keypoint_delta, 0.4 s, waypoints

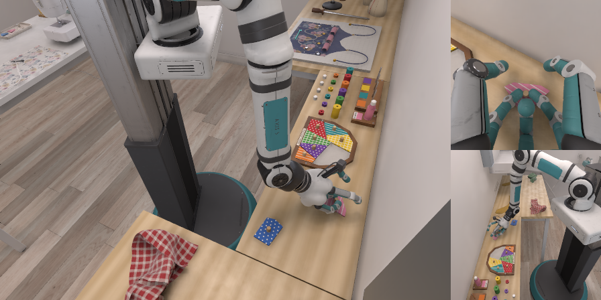R 262 689 430, 73 67 8, -48 60 -64, 46, tips 0 -59 146, 57 -18 147, 8 10 147, 13 -17 93, -12 -4 147. Base. Camera 714, -6 73 68, 100 8 0

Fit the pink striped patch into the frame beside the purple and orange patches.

R500498500493509490507491510t500500500i499500500m494496497r500500500l506504497 B499500500
